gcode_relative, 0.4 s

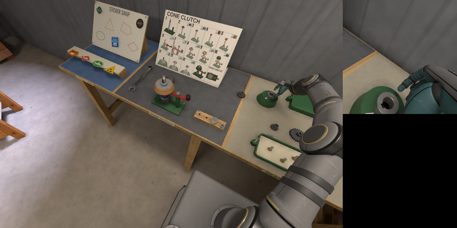R 700 2 887, 0 26 -97, 100 0 0, 34, tips 12 7 105, 13 71 105, 6 36 62. Base. Camera 1 194 1459, 48 28 -83, 50 -87 0

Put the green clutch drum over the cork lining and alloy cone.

G91 G1 X-0.3 Y2.7 Z-8.4 A0.0 B0.0 C0.0 S34.1
